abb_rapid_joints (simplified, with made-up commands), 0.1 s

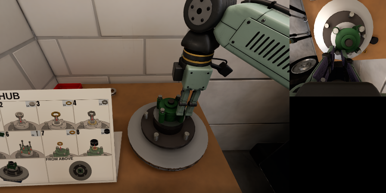R joints 85 112 -54 118 129 -107 -44, 534 -92 208, 0 0 -100, 100 2 0, 19. Torso joints 600. Base. Camera 241 5 489, 76 5 -65, 7 -100 0
MoveAbsJ [84.6,112.5,-53.8,118.4,128.6,-107.4,-43.8], v10, fine, tool0;
g_MoveTo 18.7;
Set_torso [600.5];
Set_base [0.0,0.0,0.0];

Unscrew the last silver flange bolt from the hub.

MoveAbsJ [84.9,112.8,-54.0,118.4,128.7,-107.0,-17.1], v20, fine, tool0;
Set_base [-0.1,0.0,0.0];
